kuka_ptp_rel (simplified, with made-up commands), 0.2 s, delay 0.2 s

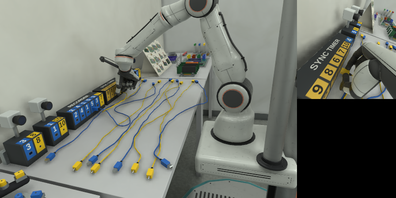R joints 8 15 109 -65 48 110, 668 -192 31, 36 3 -93, 7 -100 -1, 1, tips 25 50 154, 26 82 156, 9 64 89, -14 61 79, -31 59 72. Torso joints 344. Base. Camera 86 826 429, 35 -87 -36, -94 -34 -8

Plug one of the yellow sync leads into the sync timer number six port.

PTP_REL {A1 -0.18, A2 0.35, A3 -0.48, A4 -0.08, A5 0.62, A6 0.21}
GRIP(0.2)
SET_thumb({thumb_x 0.2, thumb_y 5.4, thumb_z -3.1})
SET_index({index_x 0.5, index_y -4.8, index_z -3.9})
